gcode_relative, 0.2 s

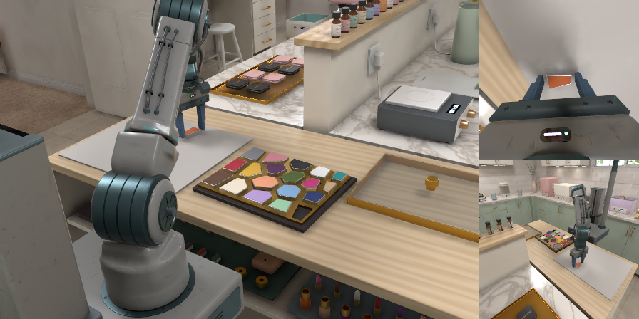R 572 325 27, 0 -1 -100, -98 20 0, 62. Camera -381 -544 609, 71 53 -47, 57 -82 -5

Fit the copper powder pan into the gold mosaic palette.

G91 G1 X0.0 Y0.0 Z-1.9 A0.2 B0.0 C0.0 S22.0
